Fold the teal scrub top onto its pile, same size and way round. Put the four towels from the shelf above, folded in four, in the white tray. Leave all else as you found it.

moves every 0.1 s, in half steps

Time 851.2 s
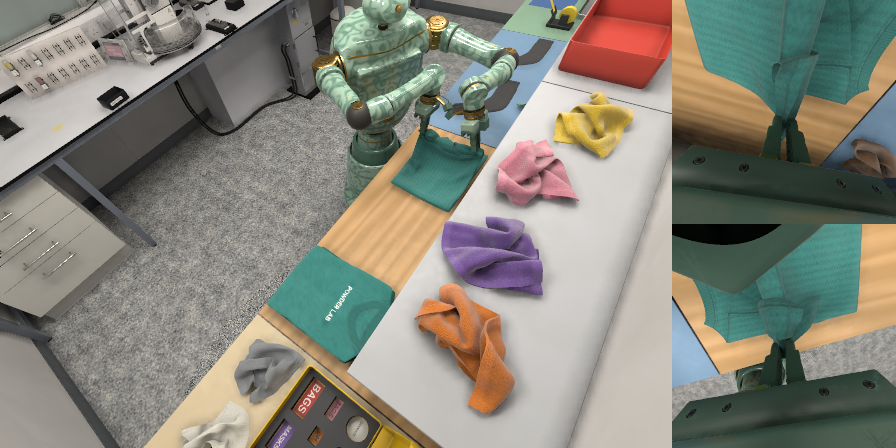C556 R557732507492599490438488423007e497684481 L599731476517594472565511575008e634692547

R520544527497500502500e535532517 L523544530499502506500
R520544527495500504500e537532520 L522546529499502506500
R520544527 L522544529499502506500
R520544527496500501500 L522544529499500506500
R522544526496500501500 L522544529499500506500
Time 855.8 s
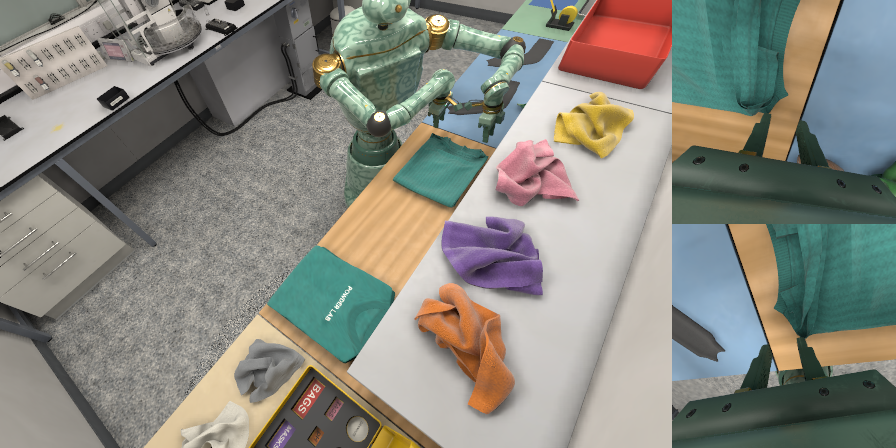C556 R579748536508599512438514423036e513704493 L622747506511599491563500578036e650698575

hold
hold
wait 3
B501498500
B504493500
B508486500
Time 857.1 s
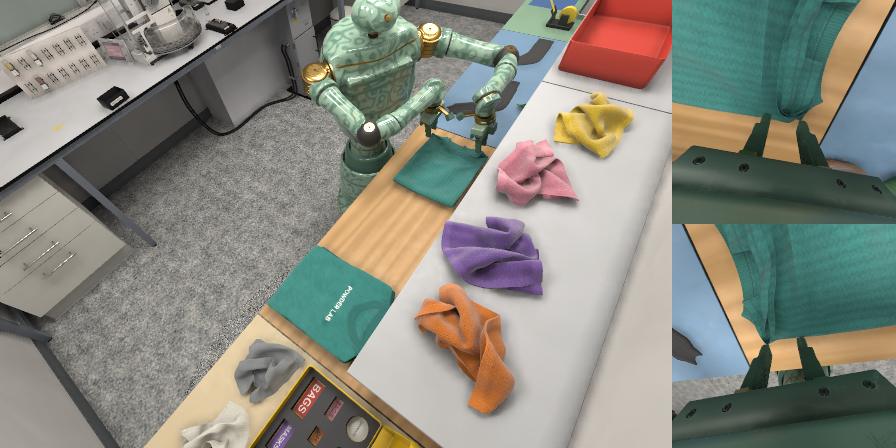C556 R567748521508599511438514423036e501704478 L610747491511599491563500578036e639698559

B523459499
B522460499
B522462500
B520466500
B517471500
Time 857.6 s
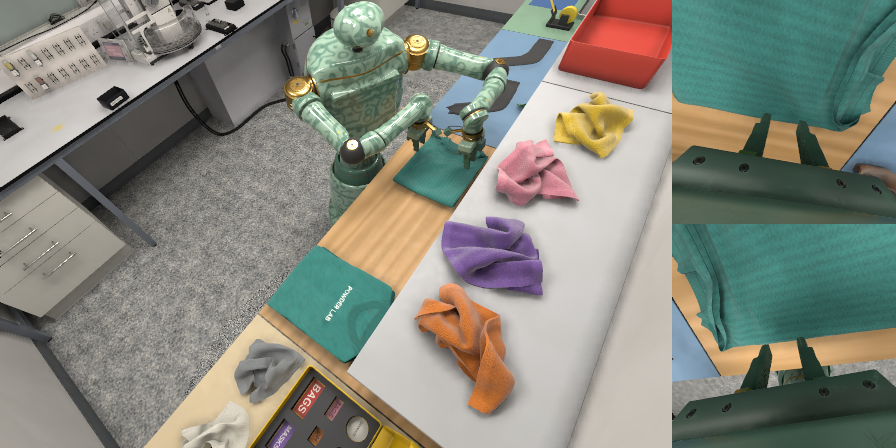C556 R553748502508599511438514423036e487704459 L596747472511599492563499578036e624698540

B513477499
B509484499
B504491500
hold
hold
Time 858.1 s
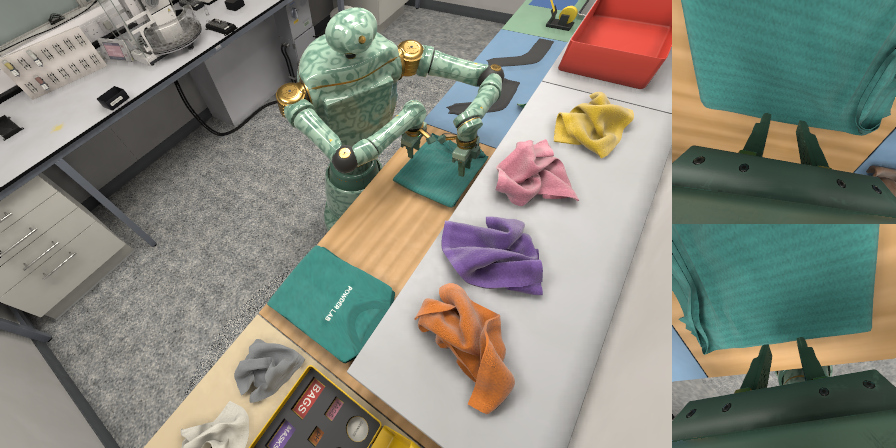C556 R547748495508599511438514423036e481704453 L590747465511599492563499578036e619698533

hold
hold
hold
hold
R498500497500500500516 L496500498500500500516
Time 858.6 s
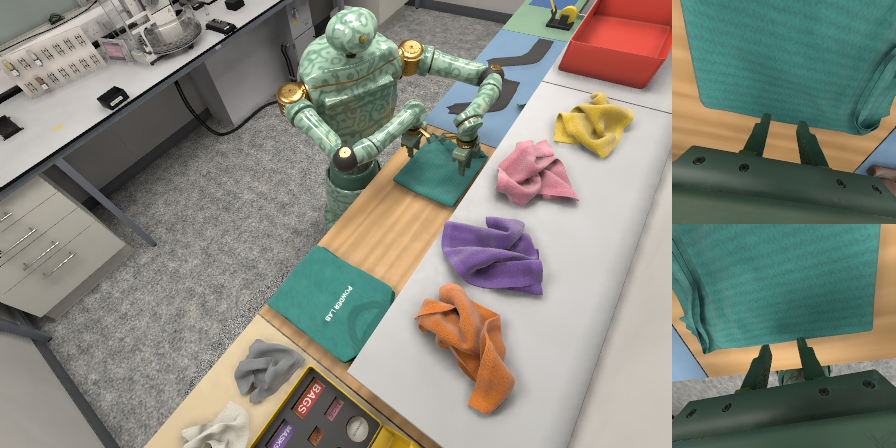C556 R547748495508599511438514423036e481704453 L590747466511599491563499578036e619698534

R486506478 L482506476506500501500
R473512460 L465512453511500502500
R466514448498500501500 L456514441515500504500
R465514446 L457512442515498504500
R466514448 L458512444512498503500
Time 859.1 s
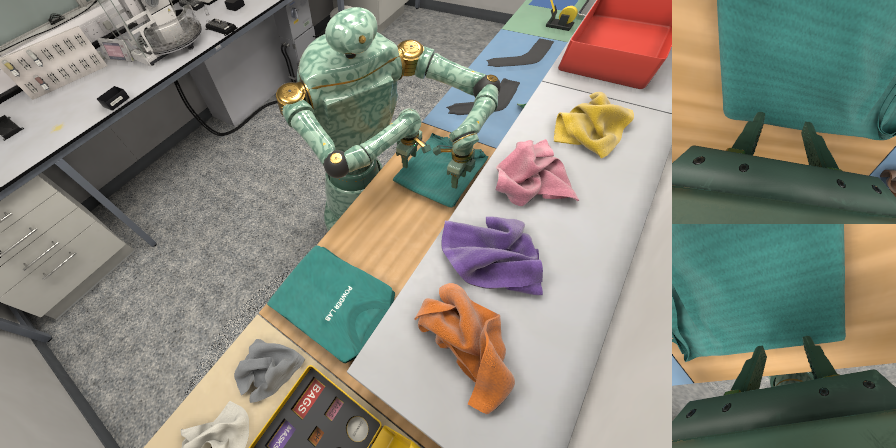C556 R541750485508599510438513423052e473705447 L582750454509600502563493577052e611699518

R466516448 L458514444511498502500
R466522451 L459524445510500503500
R471528457498500501500 L463528450507500502500
R481520474 L478520471503500500500
L493506490
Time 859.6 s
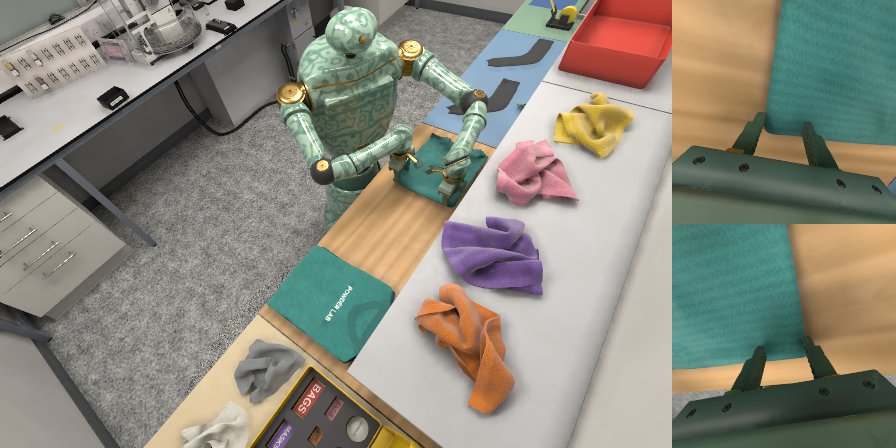C556 R533756473507599510438512423052e462707443 L573755442507599510562487577052e598701503

hold
hold
hold
hold
R499510498 L496510498
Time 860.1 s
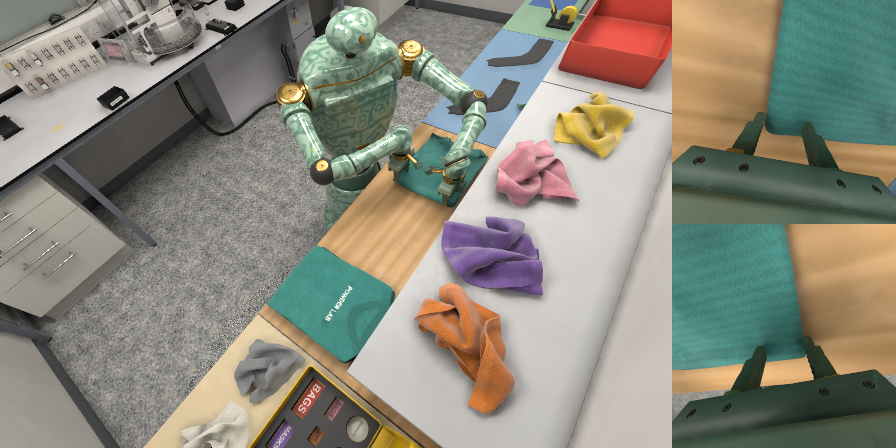C556 R533756473507599510438512423052e462707443 L573755441507599510562488577052e598701503

R496520495 L492520496
R495522496 L493522498
R497518500 L497518500
R500518500 L500516500
R500518500 L500516500
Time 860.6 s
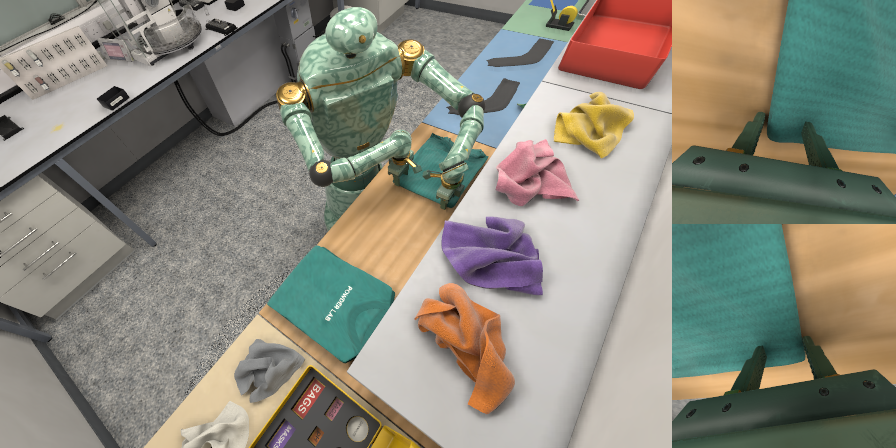C556 R533761473507599510438512423052e461709443 L572760441507599510562488577052e596704502

R498518501 L500516500
R500516503 L498514501
L498508501
R500504500
hold
